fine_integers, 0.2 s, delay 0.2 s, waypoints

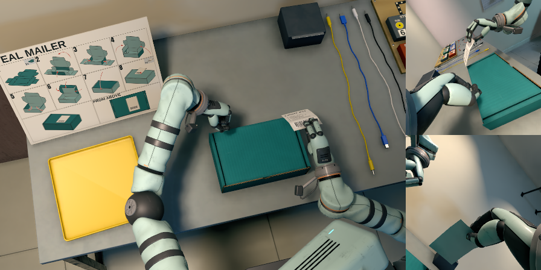R 494 -150 979, 88 -1 -48, 48 -1 88, 0, tips 13 39 103, 17 47 104, 3 48 104. L 556 66 935, -31 0 -95, -16 99 5, 0, tips 29 -55 86, 17 -35 54, 5 -34 54. Base. Camera 106 216 2143, 34 -8 -94, -23 -97 0
49434,-14971,97939,15744,15512,9245,0,1260,3866,10257,1686,4677,10411,342,4822,10402,55631,6595,93466,2426,-28201,-382,0,2938,-5489,8592,1748,-3484,5417,484,-3380,5397,0,0,0

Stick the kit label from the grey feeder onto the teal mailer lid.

47894,-10189,97324,15906,15667,9121,0,1398,4721,9872,1752,3845,10049,380,4511,10283,55653,6581,93439,2423,-28161,-359,0,2947,-5586,8581,1750,-3478,5390,465,-3312,5430,22,0,0
